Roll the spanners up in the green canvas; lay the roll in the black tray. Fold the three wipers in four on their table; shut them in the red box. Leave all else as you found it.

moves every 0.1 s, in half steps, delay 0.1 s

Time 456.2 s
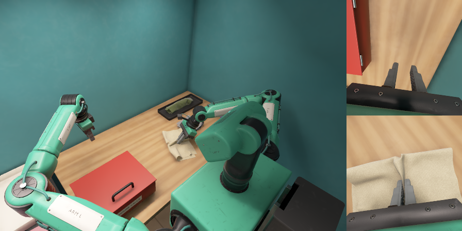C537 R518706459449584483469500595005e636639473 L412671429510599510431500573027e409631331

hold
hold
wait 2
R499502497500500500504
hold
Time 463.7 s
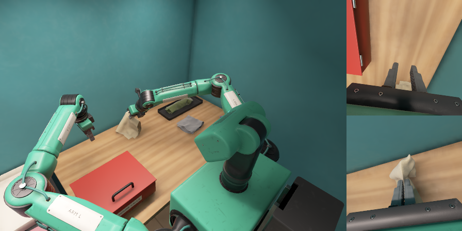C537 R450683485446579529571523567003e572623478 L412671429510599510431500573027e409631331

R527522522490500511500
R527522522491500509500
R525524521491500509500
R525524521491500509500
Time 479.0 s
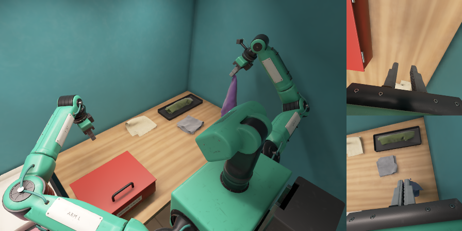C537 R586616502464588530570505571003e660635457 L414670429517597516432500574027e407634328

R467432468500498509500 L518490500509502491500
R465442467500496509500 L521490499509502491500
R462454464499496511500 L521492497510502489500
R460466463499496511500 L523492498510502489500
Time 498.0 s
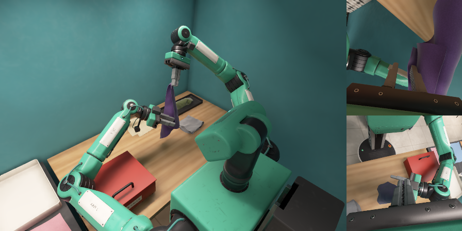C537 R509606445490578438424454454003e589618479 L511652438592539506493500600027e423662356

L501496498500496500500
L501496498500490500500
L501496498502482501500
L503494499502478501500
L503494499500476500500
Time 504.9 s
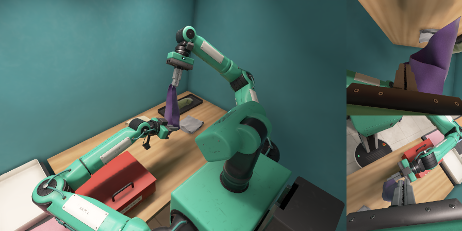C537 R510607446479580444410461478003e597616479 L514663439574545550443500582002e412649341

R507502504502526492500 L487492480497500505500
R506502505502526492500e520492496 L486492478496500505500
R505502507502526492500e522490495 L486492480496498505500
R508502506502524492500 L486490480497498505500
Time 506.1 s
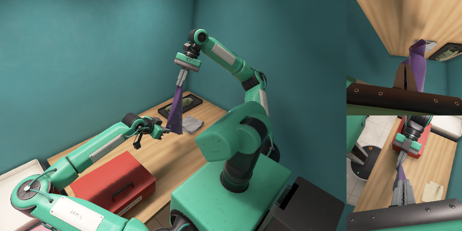C537 R514610452465584459409478535003e612614476 L504657429561563549440496580002e409634332

R508502506495528491500 L480482486493496514500
R508504506495528493500 L480480486495496515500e505458494
R507504508496528494500 L480480486495496515500
R509504509497528492500 L482480487495496515500
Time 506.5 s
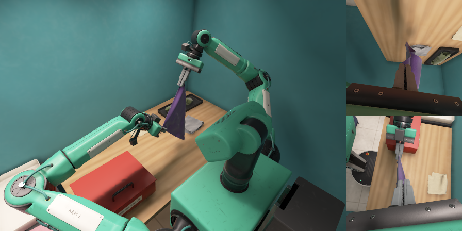C537 R516611454461585464417485554003e616614475 L499654426552571548438493578002e410625330

R508504506497528492500 L483480489494496517500
R506504505497526492500 L484482492495496515500
R505502503498518495500 L490488493
hold
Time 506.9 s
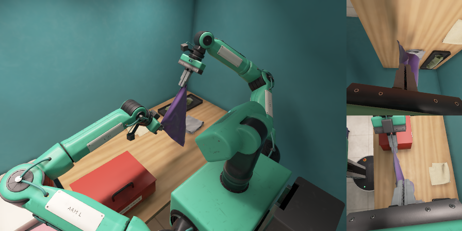C537 R517612456460586469429491569003e618614475 L496650425542578546437489577002e411619330

L499498497500500500500
L499498497
hold
hold
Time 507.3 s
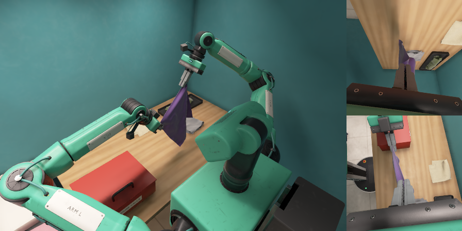C537 R517612456459586470430492570003e618614475 L495650425542578546437489577002e411619330

hold
hold
hold
hold
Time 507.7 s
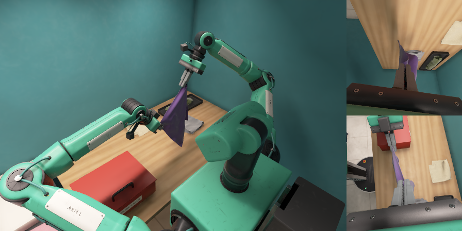C537 R518612456459586470429491570003e618614475 L495650425542578546437489577002e411619330

hold
hold
hold
hold
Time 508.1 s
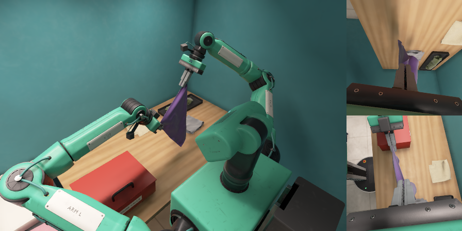C537 R518612456459586470429491570003e618614475 L495650425542578546437489577002e411619330

hold
R504500502496512498500 L494490495497498505500
R506504505494524495500 L489482495495496511500
R509506504494528495500e519498494 L487480494495494515500
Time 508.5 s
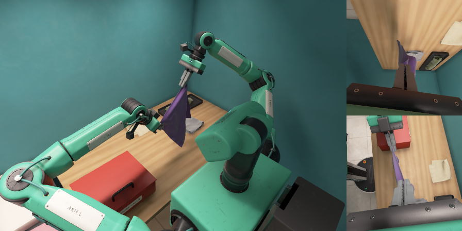C537 R518613456458586470434494575003e620614474 L494648425540580545436489576002e412616330

R509508504494528495500 L487480494495494515500
R509508504494530495500 L486478493494494513500
R508510506492530494500 L485478495494494513500
R509510504492528494500 L487478496496494513500
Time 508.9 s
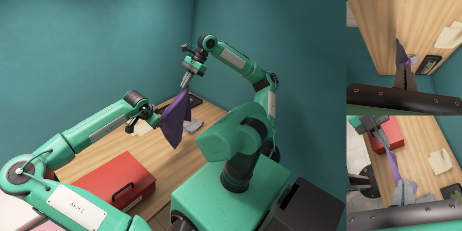C537 R520615458456586475451500587003e624614473 L492644424529585543434485574002e415609331

R509510504494528495500 L488478497496494513500
R507510504494528495500 L489478495495496515500
R508510502492528494500 L489478495493496514500
R507510504492528494500 L488480497494494513500
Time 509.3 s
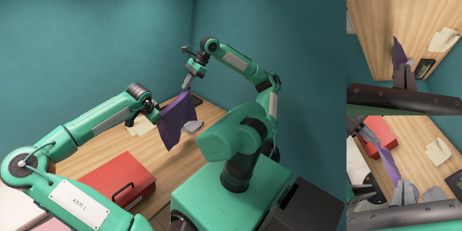C537 R521618459454587479471507595003e627616472 L489640424519590540434481572002e419603332

R507510504492528494500e513498495 L490480497496494513500
R505510503492528494500 L492480498497496512500
R506508501491528496500 L495478497496498509500
R505510503489528495500 L495480497496498509500
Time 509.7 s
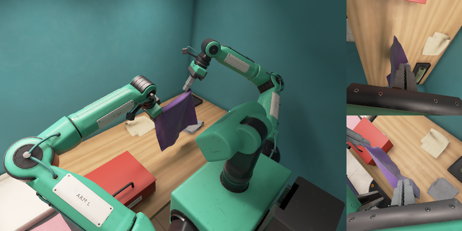C537 R522620460454587483492515599003e630616471 L487636424509592537433478571002e422597334

R505512503489528495500 L494480499496498509500
R505512503489528495500 L496478500496498507500
R506510501489528495500 L496478498496496507500
R506510501489526495500 L495478497496496509500
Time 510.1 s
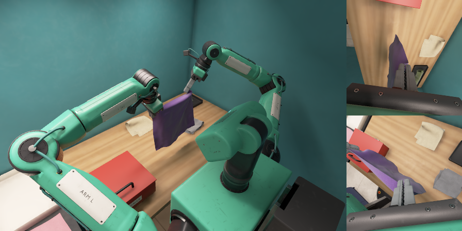C537 R523623461453587485513523596003e632617471 L486632425503594534433477571002e425593336

R506510501491526496500 L495480496496498509500
R504510502489528495500 L495482497496498509500
R502506501489528495500e504492495 L496486498496498507500
R503504499489528495500 L495490496496498507500e515484505
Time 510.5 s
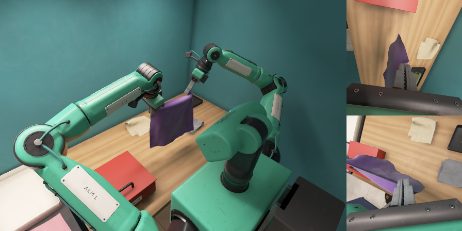C537 R524626462453588488533530589003e633617470 L485628425496595531433475570002e429590337

R504502497491526496500 L495492496496498507500
R504500497495516497500 L498494495497498505500
hold
hold
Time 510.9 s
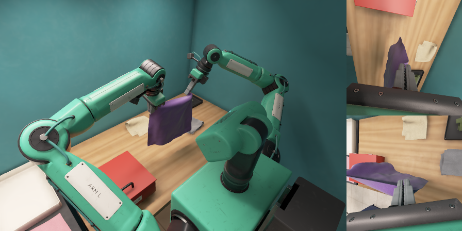C537 R525626462453588490547535581003e634616470 L485627425492596528434474570002e431587338

hold
hold
hold
R501498498
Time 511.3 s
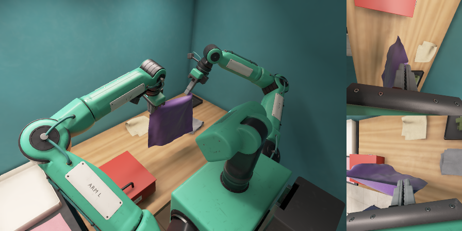C537 R524626462453588489547535581003e634616470 L485627425492596528434474570002e431587338

hold
hold
hold
hold
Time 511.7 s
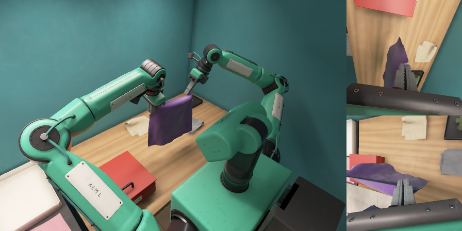C537 R524626462453588489547535581003e634616470 L485627425492596528434474570002e431587338

hold
hold
hold
hold
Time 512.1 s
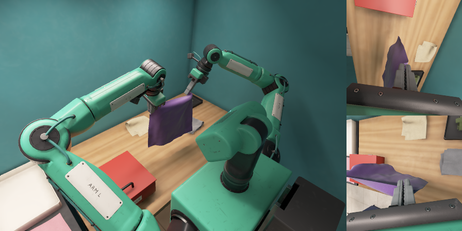C537 R524626462453588489547535581003e634616470 L485627425492596528434474570002e431587338

hold
R494500504 L493500505
R486500515 L486502515
R473502527 L476504526
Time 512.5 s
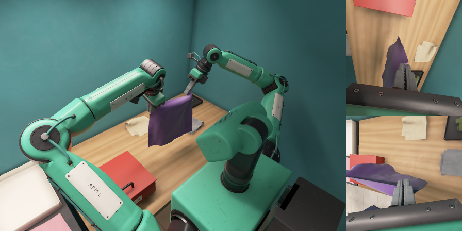C537 R523627464454588489547535581003e633616470 L484627427492596528434474570002e431588339

R464504538 L467506535
R458508544 L461508543
R457508548504500502500 L457508546
R458508544 L458508544
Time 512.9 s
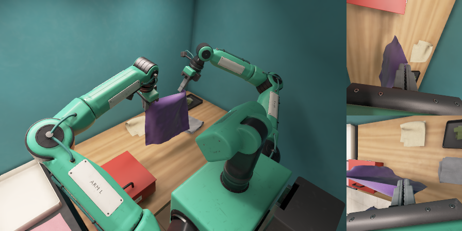C537 R515628474453588490547534582003e625615473 L476629436492596528434474570002e431591343

R461508539e467492508 L463510540
R465510534 L465512534
R467512531504500502500 L467514531
R468516529 L467518531
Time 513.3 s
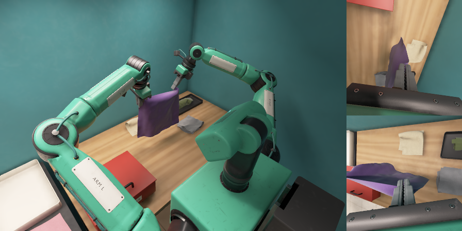C537 R507631482453588491546534582003e619614475 L469632445492596528434474570002e431595347

R471520528504500502500 L468520529500500500500
R473522527 L472522526
R476524522 L476524522500500500500
R482524514503500504500 L481524515
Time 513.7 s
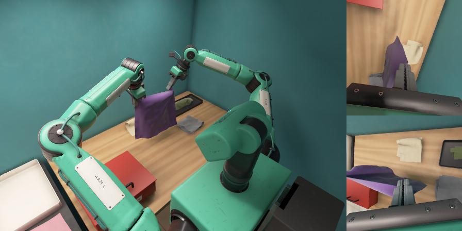C537 R501636489452587492546533583003e614616476 L463637451493596527434475571002e431599351

R489524508e496506503 L488526507501500498500e498514508
R497524501 L496526498499500497500
R503526495 L504526493
R507530490 L507528490498500499500
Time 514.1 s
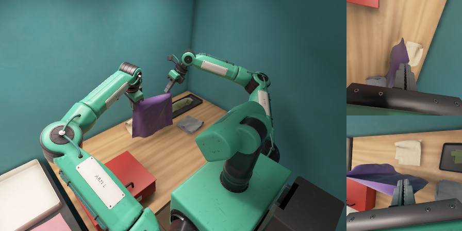C537 R500642490451587493545533583003e615618477 L462643452494596527433476571002e430602351

R511532487 L509530487499500497500
R514532485 L512534484497500496500
R515532483 L513534482
R517534479 L517534479498500499500
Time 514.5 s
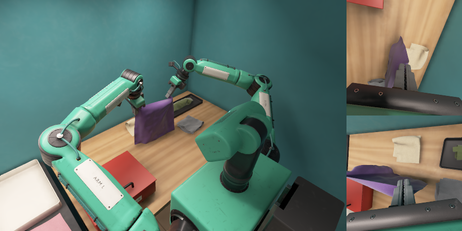C537 R502650487451587493545533583003e619621477 L464651450495597525433478571002e428605351

R521536475499500497500 L520536477499500497500
R526538470497500496500e524512496 L526538470497500496500
R529540468e529514494 L527538467
R532536467499500497500e528514494 L530538466498500499500
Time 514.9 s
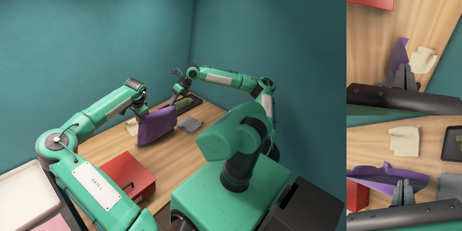C537 R507658481452587492546533582003e625625476 L469659444497597524433480572002e425607349

R532538467497500496500 L533538465497500496500
R529534468497500496500 L530536466
R527534467497500496500 L527534469
R528534469497500496500 L527534469498500499500
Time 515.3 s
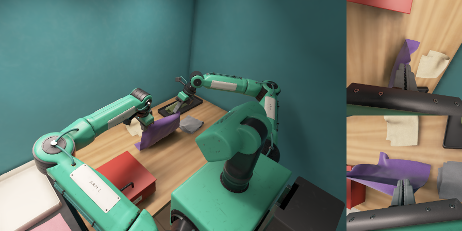C537 R514666475454588490547534582003e631628474 L475668438498597522433482572002e424610348

R528534469495500496500 L529534468496500498500
R529532468495500496500 L529532468e497506501
R529532468497500496500 L527532469499500497500e496506498
R529530468497500496500 L527530469499500497500
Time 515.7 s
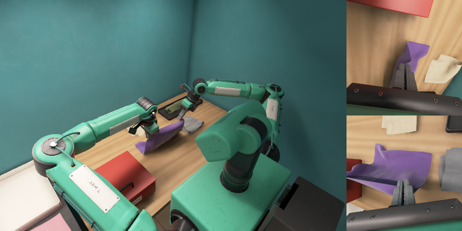C537 R520674468456589488548535581003e636632472 L481675431499598521432484572002e423611348

R528528469497500496500 L529528468
R529526468497500496500 L530526466498500499500
R530528466497500496500 L533528465
R534528463497500496500 L534530463499500497500
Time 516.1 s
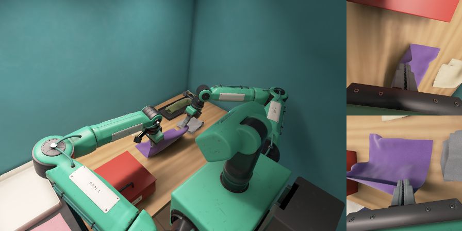C537 R526680462458590486549535580003e642635470 L488681424500598520432485572002e423612348

R536528462496500498500 L535530461497500496500
R535526461496500498500 L535526461
R534526463497500496500 L534526463
R530524466497500496500 L529522468498500499500
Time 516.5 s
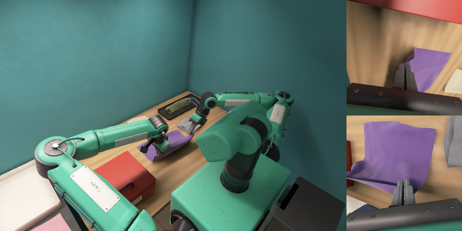C537 R533687454459590484549536579003e648639466 L495688417501598519432487572002e423614350

R526520470497500496500 L526520470e503502508
R519512480497500496500 L520514478499500497500e502502505
R512508484497498496500 L512508484
hold
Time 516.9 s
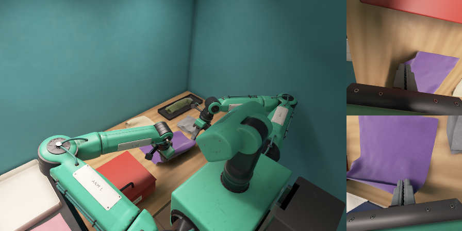C537 R538690449461590482550537578003e651640464 L499691412502598518432488572002e423615351

L502500496
R501498498
hold
R502498496 L500498496498500499500
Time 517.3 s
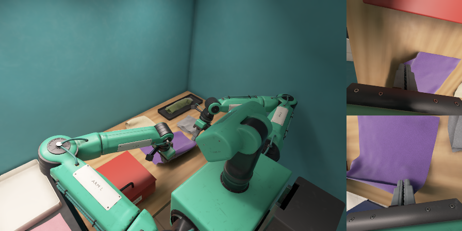C537 R538690449462590481549537579003e651640464 L500692412502598518432489572002e423615351

R504498491495502496500 L504498491497500496500
R511498487491502491500 L509498487495500493500
R516498481489500490500 L516498481495500493500
R520498477488500488500 L520498477494500495500
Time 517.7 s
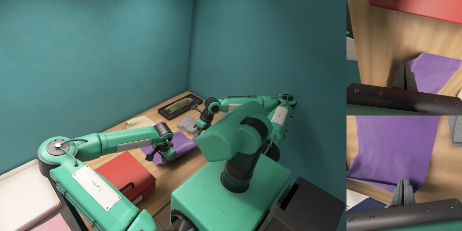C537 R540691447466591477552539576003e651640464 L501692410506599514432494573002e423616351

R522498473488500488500 L524498474492500494500
R521496475489500490500 L523498476492500494500
R520498478491500491500 L520498477495500493500
R519498480493500492500e499494497 L518498478495500496500
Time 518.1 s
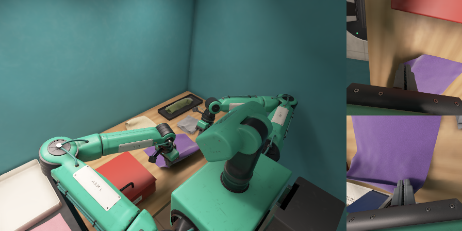C537 R544690442473591470555541573003e652640464 L506691405510599509432500573002e423617352

R517496479493500492500 L517498479495500496500
R517494479492500494500 L516496481495500496500
R516496481492500494500 L515496483495500496500
R513498482495500493500 L515496483495500496500
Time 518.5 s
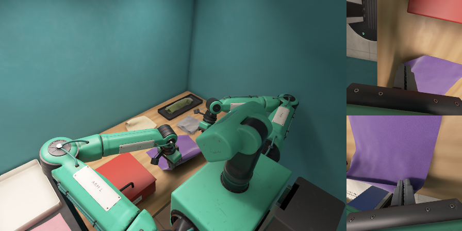C537 R548690439477591464557542571003e653640463 L510691401513599506432505573002e423618352

R509498487495500493500 L512498486495500496500
R507496490494500495500 L505498489497500496500
R503496495495500496500 L501498494499500497500
R502498496
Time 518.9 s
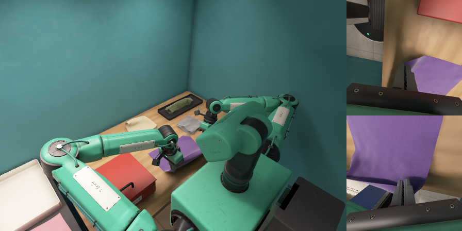C537 R549690437481590461559543569003e652640463 L511691400516599504432508573002e423619352

hold
hold
R504498493498500499500 L504500493498500499500
R505498485495500496500 L507500486495500496500
